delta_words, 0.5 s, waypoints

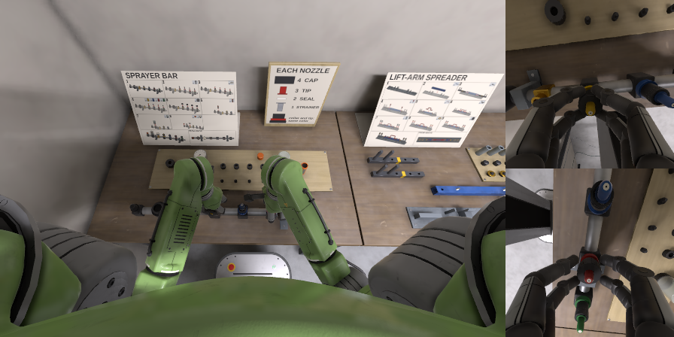R 66 688 205, 0 100 0, -16 0 99, 30, tips 19 -23 146, 18 23 147, -18 23 146, -18 -23 147. L -136 690 206, 0 100 0, 99 1 -15, 7, tips 22 9 145, 18 -14 146, -18 -11 145, -18 15 146. Base. Head 0 63. Camera 797, 0 89 45, 100 0 0

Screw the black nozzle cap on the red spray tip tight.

R right 0 ccw 65 close 1t500500500i500501500m500500500r500500500 L right 1 up 1 ccw 4 open 16t499512501i500492500m500490501r500508500 B500500500
